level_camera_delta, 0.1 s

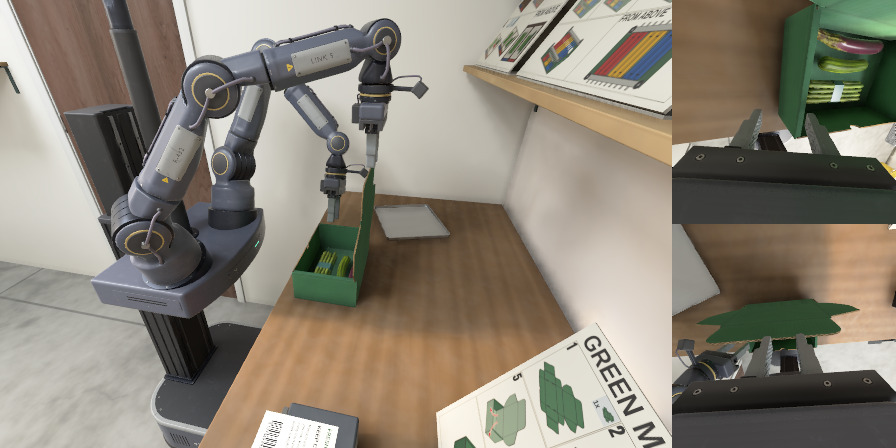R 79 212 659, 0 100 0, -22 0 -98, 30. L -10 462 852, -7 94 -34, -21 -34 -92, 55. Base. Camera 1381, 0 50 87, 100 0 0

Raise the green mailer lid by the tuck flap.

R499502500 L500500500
